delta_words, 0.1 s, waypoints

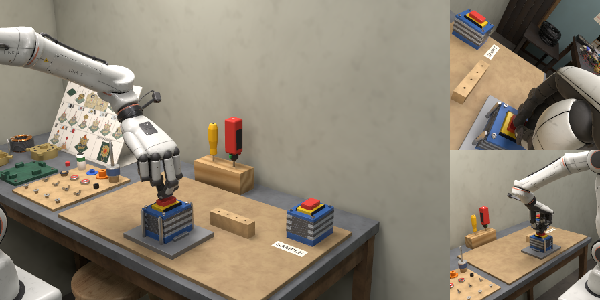R -168 558 1295, 1 100 1, 69 0 -72, 0, tips 22 63 172, 32 78 175, 8 77 174, -14 57 90, -30 56 81. Base. Camera 1496, -1 33 94, 100 2 0

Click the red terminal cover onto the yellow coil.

R left 1 down 7 tipleft 1 open 19t499484505i502511504m501509503r500500503l500500503 B500500500
